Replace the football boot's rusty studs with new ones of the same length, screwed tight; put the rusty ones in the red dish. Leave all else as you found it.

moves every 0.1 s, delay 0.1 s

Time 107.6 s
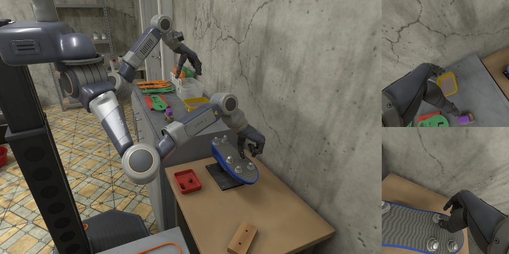C528 R555618413499600499599501513017t509523625i515567625m507544575r490540566l479540559e471590361 L500566494500600500414500448096t515512623i521394624m504394625r487393622l472396602e431568452

R472499507t508506499
R481499483
R498499470t500501500
R516500477t499500500
R525500494
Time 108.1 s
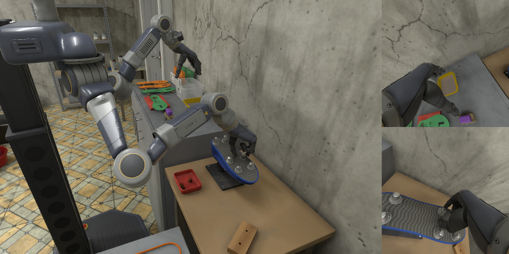C528 R549618411500600500599500514016t516527624i515570625m507544575r490540566l479540559e466593360 L500566496500600500415500448096t515512623i521394624m504394625r487393622l472396602e431568452

R516499517e520490510
R499499530e514496510
R481498523t503501500
R472498508t509505500
R481499484t504503500
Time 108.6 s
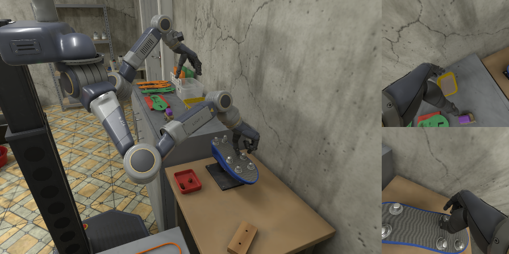C528 R550618418500600500599500514016t514525624i515567625m507544575r490540566l479540559e471591363 L500566495500600500414500448096t515512623i521394624m504394625r487393622l472396602e431568452

R498500471t501501500
R516500477
R524500494e517487503
R515499517
R499498531
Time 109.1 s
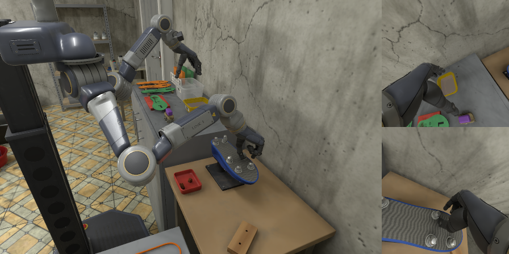C528 R555618411500600500599500514014t515526624i515567625m507544575r490540566l479540559e469591360 L500566494500600500414500448096t515512623i521394624m504394625r487393622l472396602e431568452

R481498523
R472499508t508506500
R482499483t503503500
R498499470t500501500e487499487
R516500477i500499500e503491493
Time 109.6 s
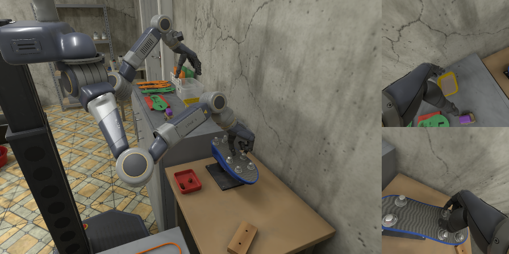C528 R548618415501600500599499515016t516527624i515572626m507544575r490540566l479540559e467594361 L500566496500600500415500448096t515512623i521394624m504394625r487393622l472396602e431568452

R524500494i500494500
R515499518i500498500
R499498531i500499500
R482498523t503501500
R472499508t509505500
